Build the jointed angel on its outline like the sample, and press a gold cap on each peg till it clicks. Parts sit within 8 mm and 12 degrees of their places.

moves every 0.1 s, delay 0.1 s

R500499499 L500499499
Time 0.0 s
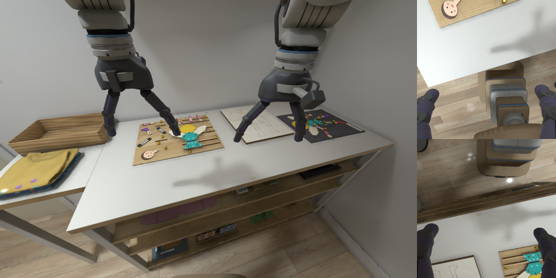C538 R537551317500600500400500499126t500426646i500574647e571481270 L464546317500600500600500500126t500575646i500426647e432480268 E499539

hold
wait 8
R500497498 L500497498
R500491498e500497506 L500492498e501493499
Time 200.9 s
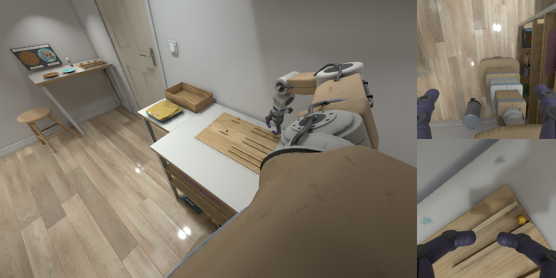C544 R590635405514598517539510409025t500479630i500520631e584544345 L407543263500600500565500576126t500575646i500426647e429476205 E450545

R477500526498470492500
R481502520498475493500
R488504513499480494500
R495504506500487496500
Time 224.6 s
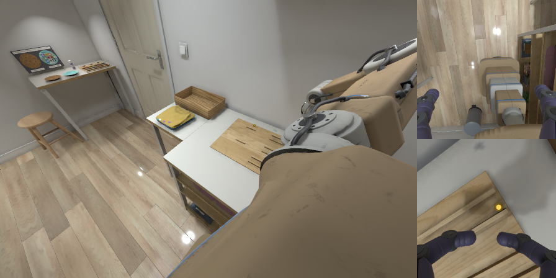C544 R609634379513598511534506406024t500479630i500520630e599528331 L407543263500600500565500576126t500575646i500426647e429476205 E450545

R465498540502488494500
R465499541503488494500
R465499541502489494500
R464499542502490494500
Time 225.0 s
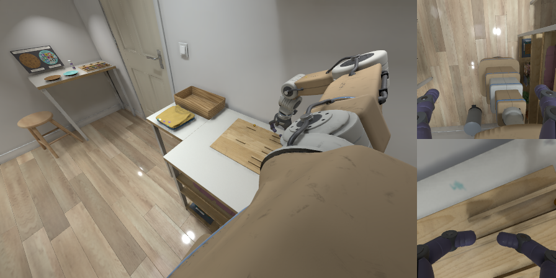C544 R595634397519597517551505414024t500479630i500520630e590539342 L407543262500600500565500576126t500575646i500426647e429476205 E450545

R465499541502490494500
R466499540502491495500
R467501537501492495500
R475504527501494496500
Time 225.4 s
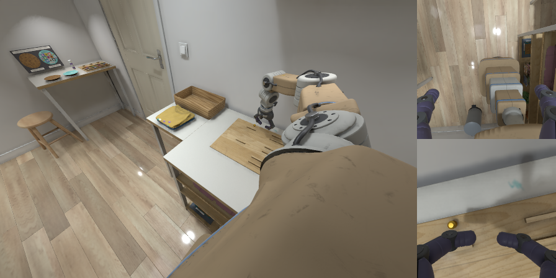C544 R580635415522595521562502422024t500479630i500520630e569552352 L407543262500600500565500576126t500575646i500426647e429476205 E450545

R485505517502495496500
R494502508e465504507
hold
hold
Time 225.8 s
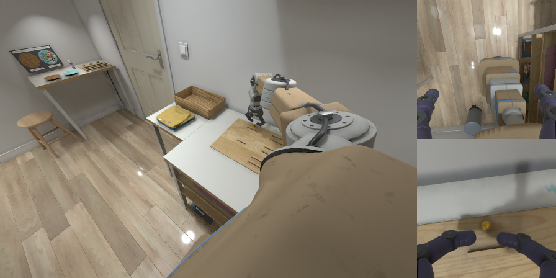C544 R574637422525594523567500426024t500479630i500520630e555554355 L407543262500600500565500576126t500575646i500426647e430476204 E450545

hold
hold
hold
R500497496500500500500
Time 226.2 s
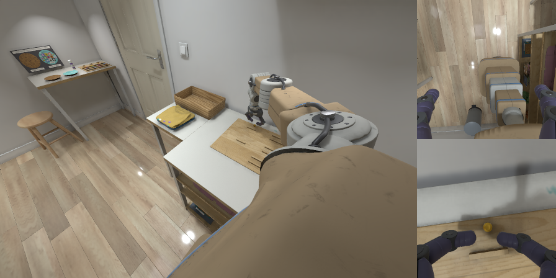C544 R574637423525594523567500426024t500479630i500520630e555554355 L407543262500600500565500576126t500575646i500426647e429476205 E450545

hold
hold
R500498497
Re498499500
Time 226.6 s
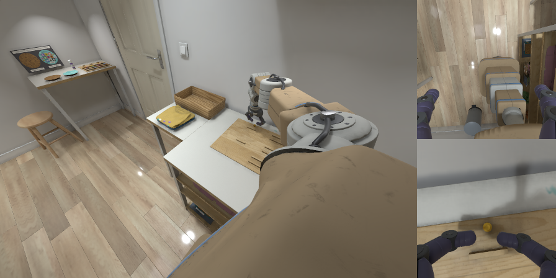C544 R575637423525594523567500426024t500479630i500520630e554554355 L407543262500600500565500576126t500575646i500426647e429476205 E450545

hold
R504504495
R508506499
R505506502e483515498 Le501502503
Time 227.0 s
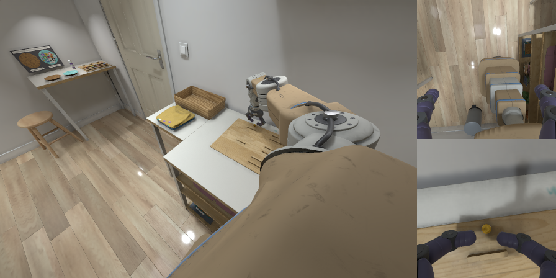C544 R576638423525594523567500426024t500479630i500520630e552555356 L407542262500600500565500576126t500575646i500426647e431476205 E450545

R501508500
R499511496
R501512495
R501506497
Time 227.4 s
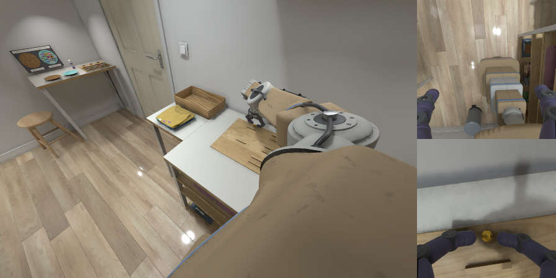C544 R576643424525594523567500426024t500479630i500520630e549560354 L407543262500600500565500576126t500575646i500426647e430476205 E450545

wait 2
Rt500500501
Rt500503501i500498501
Rt500505501i500490501
hold
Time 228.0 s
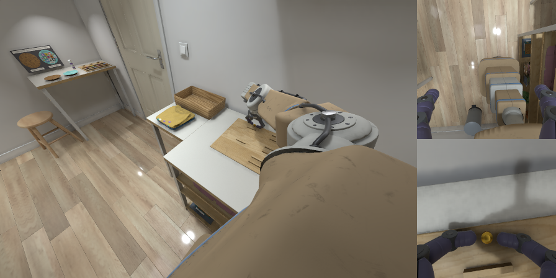C544 R576644424525594523567500426023t500481630i500520630e549561354 L407543262500600500565500576126t500575646i500426647e430476205 E450545

Ri500495500
Rt500503500i500496500
hold
Rt500503500
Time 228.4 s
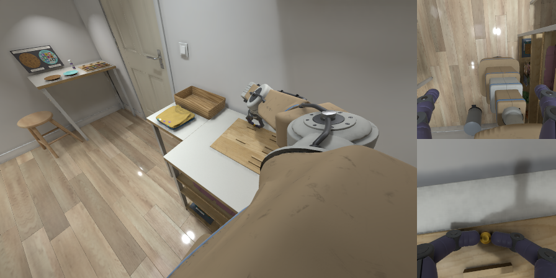C544 R576644424525594523567500426012t500485630i500513631e549561354 L407543262500600500565500576126t500575646i500426647e430476205 E450545

Rt500503498i500493496
Rt500509494i500483489
Rt500515489i500475481
Ri500477483
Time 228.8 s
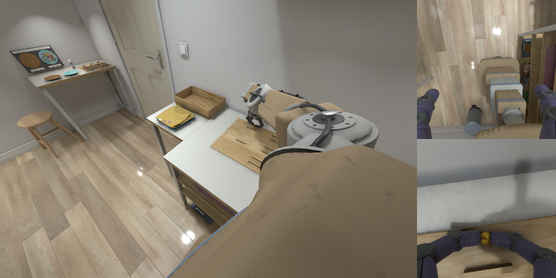C544 R576644424525594523567500426008t500486629i500511629e549561354 L407543262500600500565500576126t500575646i500426647e430476205 E450545

Rt500514492i500477485
Rt500512493i500480487
Rt500509496i500485492
Rt500507496i500487493
Rt500505498i500490495
R500492497t500506497i500489494e503492502
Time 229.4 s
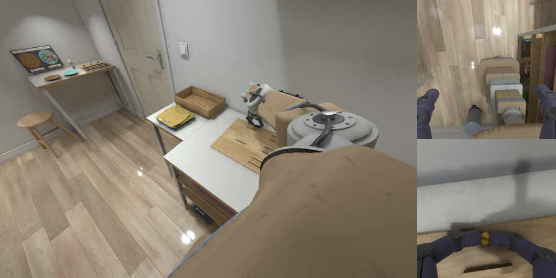C544 R576644424525594523567500426008t500486629i500511630e549561354 L407543262500600500565500576126t500575646i500426647e430476205 E450545

R500484496t500505497i500490495e510480504
R505478490500501500500t500504498i500492496e528467504
R508474481500502500500e547463499
R514478469500503500500
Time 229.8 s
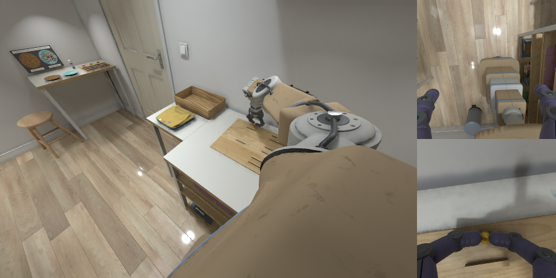C544 R577640423526594523566500425009t500486629i500511630e555553355 L407543262500600500565500576126t500575646i500426647e430476204 E450545

R519486457499504500500t500505497i500491495
R523494451499505500500t500507497i500489494
R523498451499506501500t500508496i500487493
R523499451499507501500t500509495i500485491
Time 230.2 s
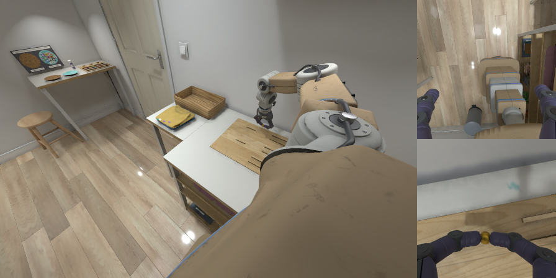C544 R586634405527594521561500421008t500486629i500511630e586542344 L407543262500600500565500576126t500575646i500426647e429476205 E450545

R524499451499507500500t500510494i500483490
R524499452499507500500i500483489
R524499451499508500500
R523499452499508501500i500484490e526498468
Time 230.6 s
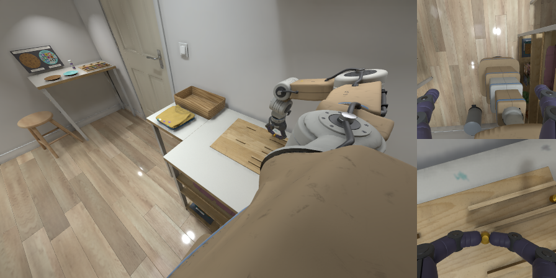C544 R596634384529594518552500415008t500486629i500511630e601541330 L407543262500600500565500576126t500575646i500426647e429476205 E450545

R524499452499508501500e524500465
R524499452499508500500t500509495i500485491e522500465
R524499452499507500500t500506497i500489494e519497464
R524499451500507500500t500503498i500493496e518495461
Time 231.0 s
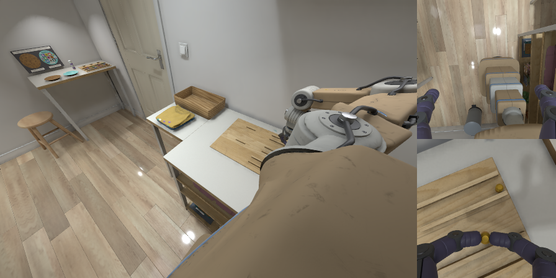C544 R606634364531594514542500409008t500486629i500511630e611541314 L407543263500600500565500576126t500575646i500426647e429476205 E450545

R524498453500507500500e514494458
R523498453500506500500t500504498e512494459
R523499454500506500500e508488462
R519499463499505500500e503481476
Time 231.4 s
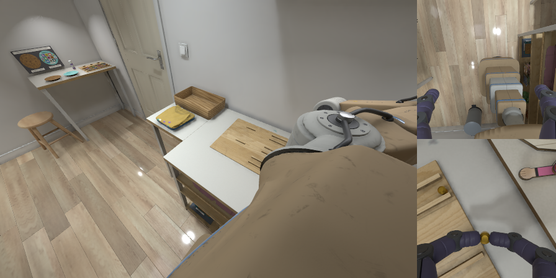C544 R616634344532594512533500406009t500485630i500510630e616537295 L407543263500600500565500576126t500575646i500426647e429476206 E450545

R513499473499503500500e500480488
R507499484500502500500e500489492
Re500496497
hold
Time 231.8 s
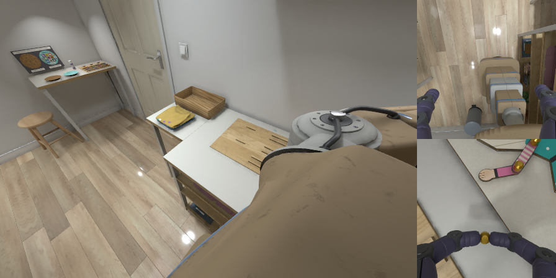C544 R621634334533594510528500404009t500485630i500510630e616531291 L407543263500600500565500576126t500575646i500426647e429476206 E450545

hold
hold
B495500500
B484500500
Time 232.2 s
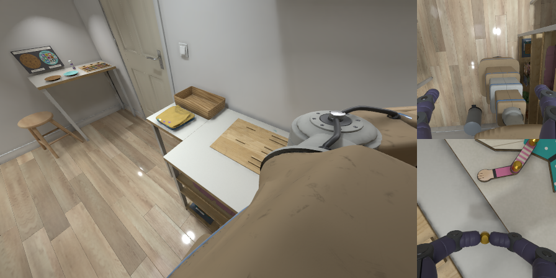C544 R621634334533594509528500404009t500485630i500510630e617531291 L407544263500600500565500576126t500575646i500426647e429476205 E450545

B470499501
B457499501
R503499497 B447499501
B442499501
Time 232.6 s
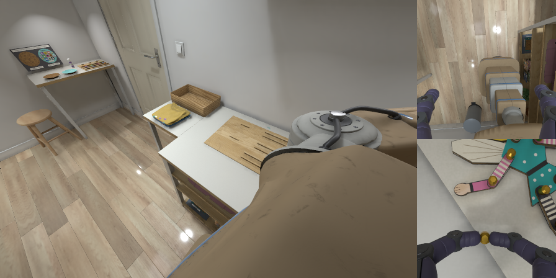C544 R622634334533594509528500404009t500485630i500510630e617531290 L408543262500600500565500576126t500575646i500426647e430476204 E450545

B441499501
B443499501
B450499501
B459499501
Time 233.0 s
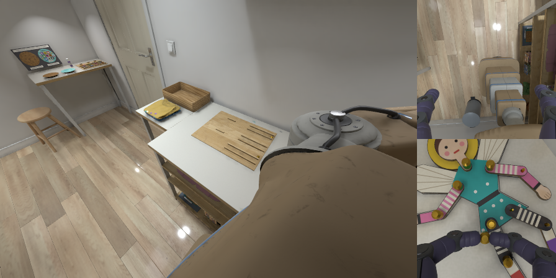C544 R621634334533594510528500404009t500485630i500510630e615531292 L407543263500600500565500576126t500575646i500426647e428476206 E450545

B473500500
B488500500
hold
hold
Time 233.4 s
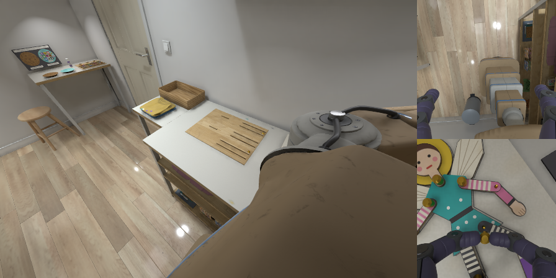C544 R620634335533594510529500404009t500485630i500510630e615531293 L406543263500600500565500576126t500575646i500426647e428477207 E450545

hold
hold
hold
hold
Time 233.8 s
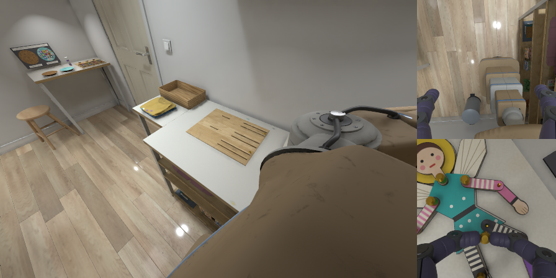C544 R621634334533594510528500404009t500485630i500510630e616531291 L407543263500600500565500576126t500575646i500426647e429476206 E450545

hold
hold
R501500499
R503502499
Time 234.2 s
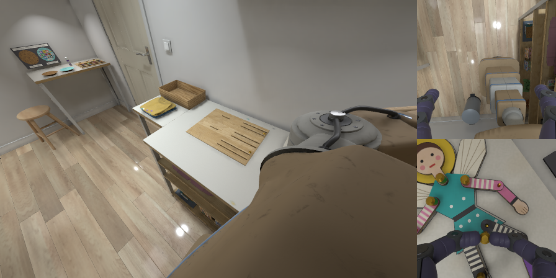C544 R621634334533594509528500404009t500485630i500510630e616531291 L407543263500600500565500576126t500575646i500426647e429476206 E450545

R504503499e499499505
R503504499e499497506
R503503499
R503503499
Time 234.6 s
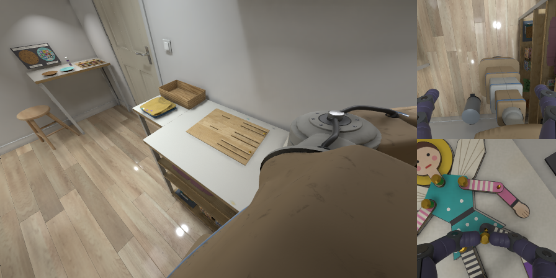C544 R623636334533594509528500404009t500485630i500510630e616531293 L407543263500600500565500576126t500575646i500426647e429476206 E450545

R503503499
R503503499e499498505
R501504499e499498507
R500504499e499500507
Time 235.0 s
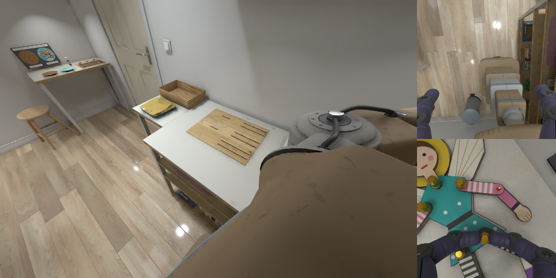C544 R624639334533594509528500404009t500485630i500510630e616531295 L407543263500600500565500576126t500575646i500426647e429476206 E450545

R500504499e499499506
R500503498e499500506
R500501499i500492496e499499505
Rt500505498
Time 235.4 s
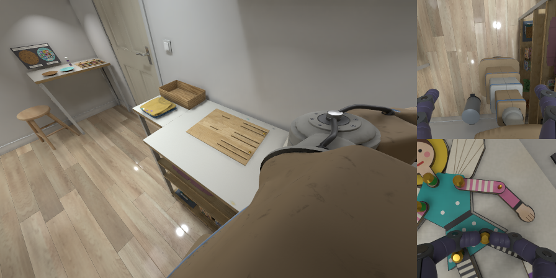C544 R624640334533594509528500404009t500485629i500510630e615530297 L407543263500600500565500576126t500575646i500426647e429476206 E450545

hold
hold
Rt500502499i500496498
Rt500500499i500499500
Rt500498500i500502500
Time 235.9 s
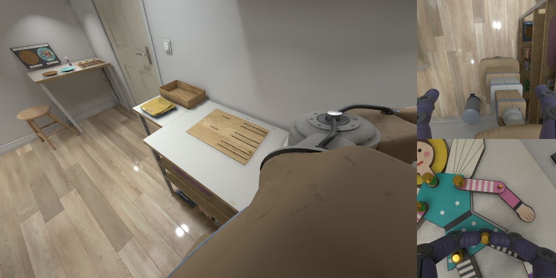C544 R624640334533594509528500404010t500484629i500511630e615530297 L407543263500600500565500576126t500575646i500426647e429476206 E450545

Rt500496500i500504500
Rt500493501i500509500
Rt500494500i500509500
Rt500498500i500506500
Rt500501500i500502500
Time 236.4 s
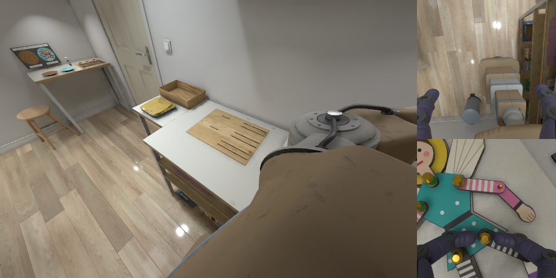C544 R624640334533594509528500404025t500478630i500519630e615530297 L407543263500600500565500576126t500575646i500426647e429476206 E450545

hold
hold
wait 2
R500492499
R498486500
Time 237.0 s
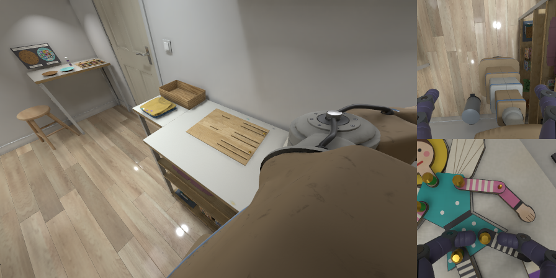C544 R624639335533594510528500404024t500479630i500520630e615530297 L407543263500600500565500576126t500575646i500426647e429476206 E450545

R488484504500499501500
R477486510499498502500
R466491516497495503500
R458496520496494504500e492506533
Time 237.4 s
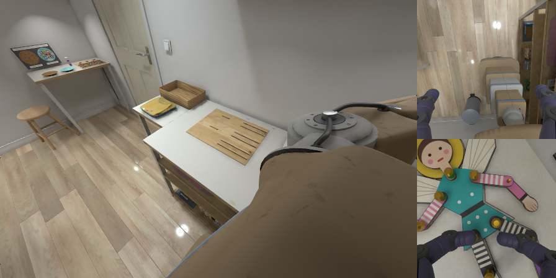C544 R615634339530595509532499405024t500479630i500520630e613526303 L407543263500600500565500576126t500575646i500426647e429476206 E450545

R455498521496493505500e492510531
R454498522496492506500
R454498522496491506500
R455498521496490507500
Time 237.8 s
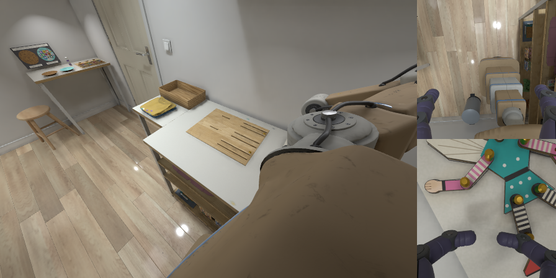C544 R595634349521598506544496410024t500479630i500520630e609530317 L407543263500600500565500576126t500575646i500426647e429476206 E450545

R456499521496490507500
R454499521497490507500e484513528
R455498521497491507500e483514526
R455498522497491507500e480513527
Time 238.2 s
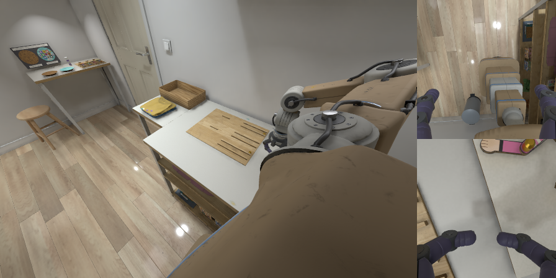C544 R575634359510599503556497417024t500479630i500520630e602535328 L407544263500600500565500576126t500575646i500426647e429476205 E450545

R456499521498492507500
R460501518499493506500
R471504513499494504500
R482506508499496503500
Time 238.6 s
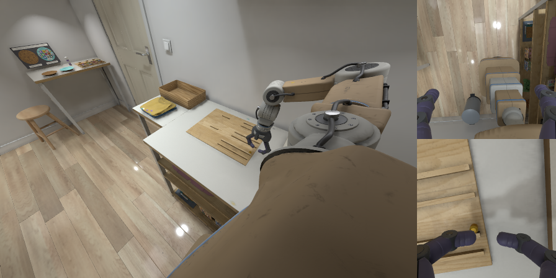C544 R558636367502600500565499424024t500479630i500520630e594539338 L407543263500600500565500576126t500575646i500426647e429476205 E450545

R492504502500498502500
hold
hold
hold
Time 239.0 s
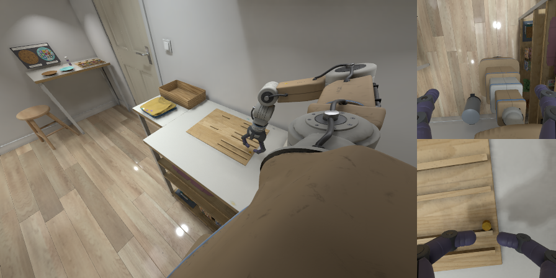C544 R556637368500600500567500425024t500479630i500520630e593540339 L407543262500600500565500576126t500575646i500426647e429476205 E450545

R501503500
R501508500
R501512500
R500513499500500501500
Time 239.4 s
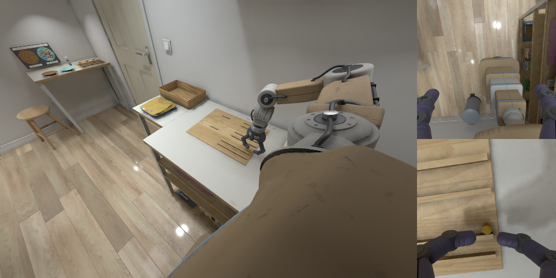C544 R557641368500600500567500425024t500479630i500520630e591540340 L407543263500600500565500576126t500575646i500426647e429476205 E450545

R500512499
R501508499
R500503498
hold
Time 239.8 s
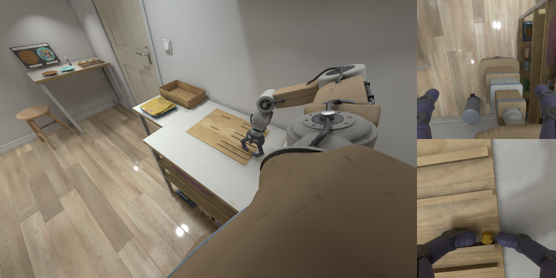C544 R557645368499600500567500425024t500479630i500520630e590541341 L407543262500600500565500576126t500575646i500426647e429476205 E450545

hold
hold
Rt500505500i500494500
Ri500490500
Ri500495500
